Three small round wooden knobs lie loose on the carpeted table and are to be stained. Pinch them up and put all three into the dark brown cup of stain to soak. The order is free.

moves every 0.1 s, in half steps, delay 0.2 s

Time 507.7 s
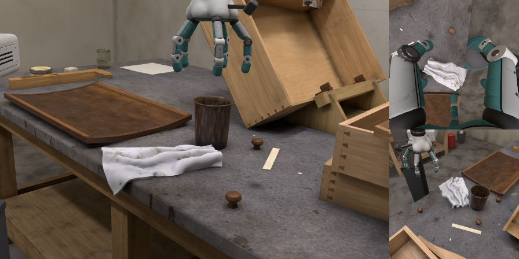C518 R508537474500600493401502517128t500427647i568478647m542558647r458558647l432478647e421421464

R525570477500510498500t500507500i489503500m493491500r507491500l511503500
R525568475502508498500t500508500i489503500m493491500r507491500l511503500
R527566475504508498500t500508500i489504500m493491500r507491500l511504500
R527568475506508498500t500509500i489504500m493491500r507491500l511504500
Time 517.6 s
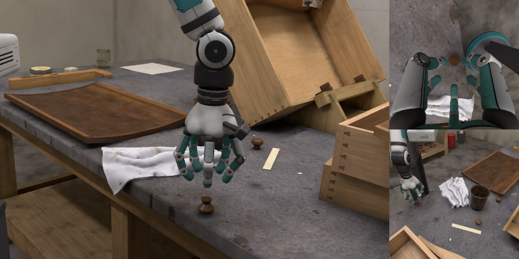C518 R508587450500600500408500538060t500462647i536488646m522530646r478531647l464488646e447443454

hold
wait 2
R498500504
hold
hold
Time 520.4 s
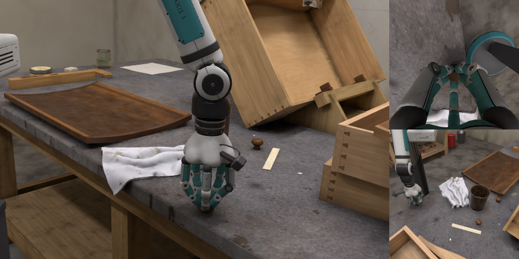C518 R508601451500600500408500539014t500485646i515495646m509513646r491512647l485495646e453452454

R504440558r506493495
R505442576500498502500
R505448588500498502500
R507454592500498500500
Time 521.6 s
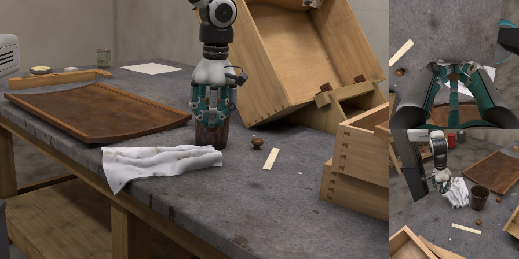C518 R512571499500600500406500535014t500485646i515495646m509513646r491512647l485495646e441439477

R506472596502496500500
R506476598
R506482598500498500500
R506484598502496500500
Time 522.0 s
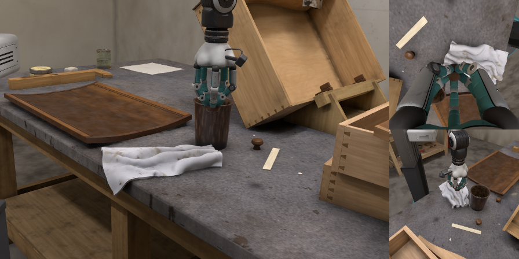C518 R513565521500600499405500532014t500485646i515495646m509513646r491512647l485495646e439441487

R505490590502496500500
R505496580m495492495l508502496
R504504560
R501510538502498500500
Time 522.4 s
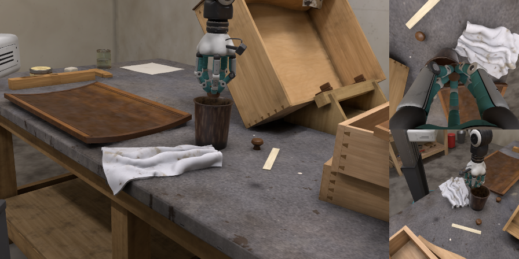C518 R515562543500600499405500530014t500485646i515495646m509513646r491512647l485495646e440448496

R499508518
hold
R498498498
hold
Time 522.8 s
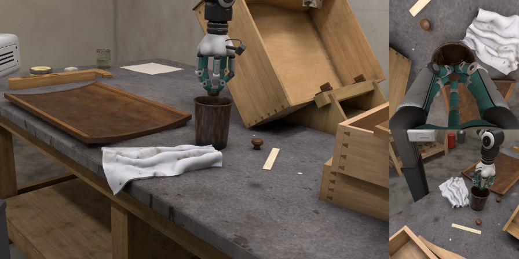C518 R516564553499600500404499529014t500485646i515495646m509512646r491512646l485495646e441454501

hold
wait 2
R498498494
hold
hold
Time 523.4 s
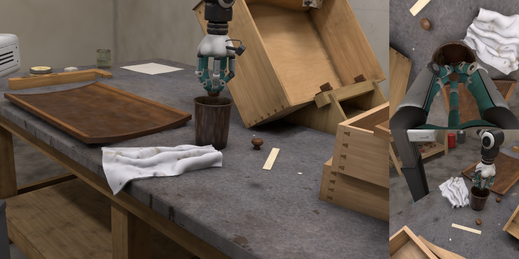C518 R516564553499600500404499529014t500485646i515495646m509512646r491512646l485495646e441454501

hold
R498516498t500503499i496502498m498496498r503496498l504501498
R500536496498500498500t500499500i499500500m500499500r500499500l501500500
R500538496i501500500m500501500r500501500l499500500
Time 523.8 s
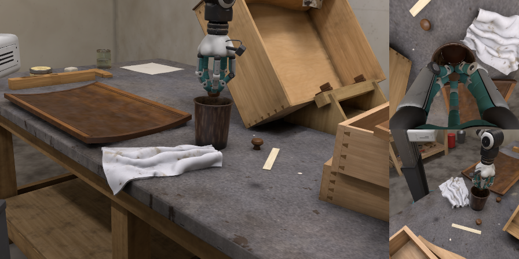C518 R516564552499600500404499529014t500485646i515495646m509512646r491512646l485495646e441454501

R498526498m500501500r499501500
R496512498t500499500i501500500m501501500l499500500
Ri502499500m501501500r499501500l498499500
Rt500495500i505498500m503504500r497504500l495498500
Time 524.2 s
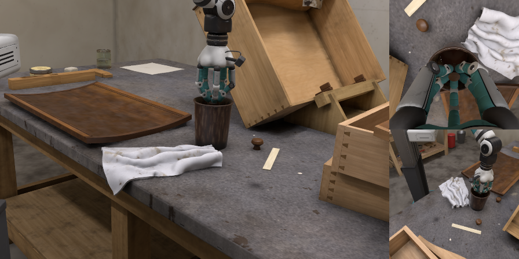C518 R516572552500600499404500529017t500483646i516495646m510514647r490513647l484495646e443458502

Rt500492500i508497500m505507500r495508500l492497500
Rt500489500i510497500m507509500r493510500l489497500
R498498498t500488500i511497500m507510500r493510500l488496500
Rr495507500
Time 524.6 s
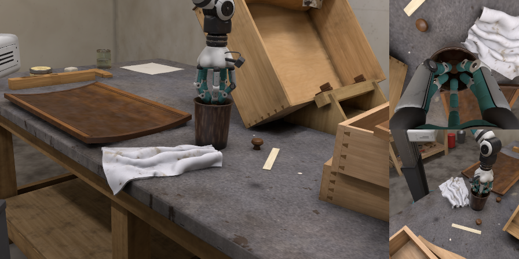C518 R516572552500600499404500529030t500477646i522493646m513518647r487518647l479493646e443458502

hold
hold
Rm501501500
hold
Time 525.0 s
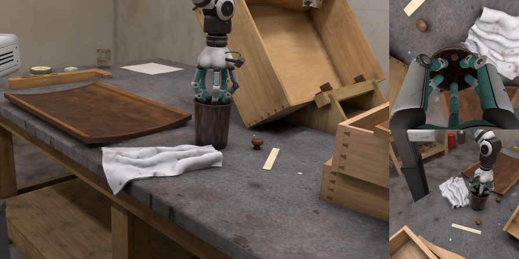C518 R516572552500600499404500529050t500467646i531490646m519527647r481526647l469490646e443458502

hold
hold
R502480498502500500500t500498500i503499500m501502500r498502500l498500500
R510464496t500496500i505498500m503504500r497504500l496499500
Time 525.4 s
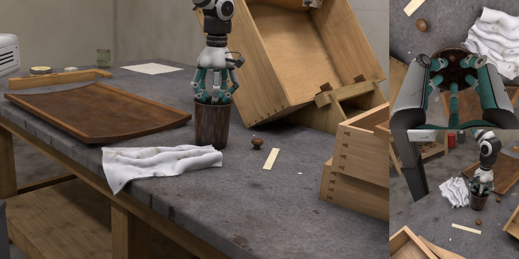C518 R516572552500600499404500529051t500466646i531490646m520527647r481527647l468489646e443458502

R530458489504498500500t500496500
R555464484506496498500
R577476481508496498500
R589492479510496498500
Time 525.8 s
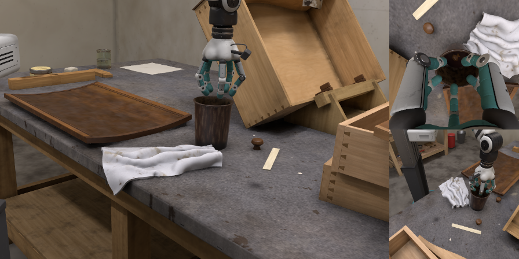C518 R521566551500600502404500528059t500463646i536488646m522531647r478530647l465489646e443457501

R591510481512496496500
R587526483512494492500
R573548487512494488500
R554566492515494487500
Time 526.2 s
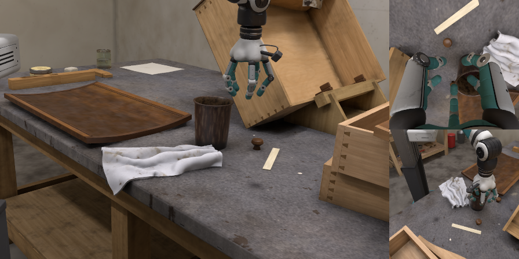C518 R538565548501600508403499526060t500462646i536488646m523531647r478531647l464488646e452470497

R524574499515496487500
R500574504511496486500
R490558504506498490500
R492540502504498494500
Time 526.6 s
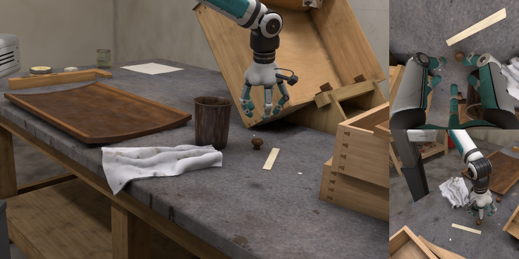C518 R551579547508598518402504521060t500462646i536488646m523531647r478531647l464488646e457485494

R496522500
R498508498
hold
hold
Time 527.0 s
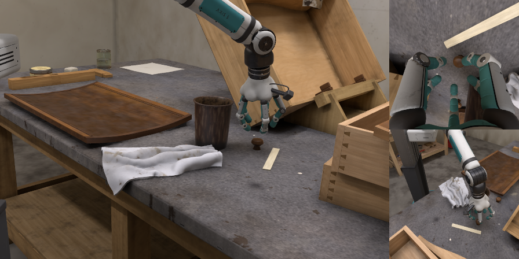C518 R550589547512597521402508520060t500462646i536488646m523531647r478531647l464488646e457487495

hold
R498518498
R498542498498502500500
R498556498
